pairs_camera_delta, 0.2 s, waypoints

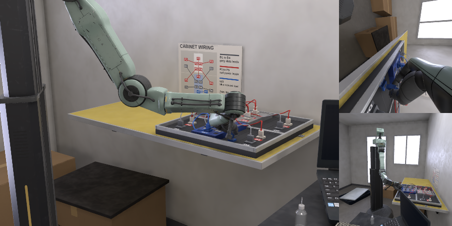R 239 69 1615, 54 44 72, -75 -15 65, 3, tips 20 40 148, 22 69 150, 8 54 76, -14 52 68. Base. Camera 531, -2 -97 -24

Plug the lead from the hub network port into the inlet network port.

position x=+0 y=+2 z=+1 rotation rx=+0.0 ry=-1.9 rz=+1.6 grip=-3 thumb thumb_x=+1 thumb_y=+7 thumb_z=-2 index index_x=+1 index_y=-6 index_z=-2 middle middle_x=+0 middle_y=+0 middle_z=+0 ring ring_x=+0 ring_y=+0 ring_z=+0 | base forward=+0 left=+0 turn_left=+0.0
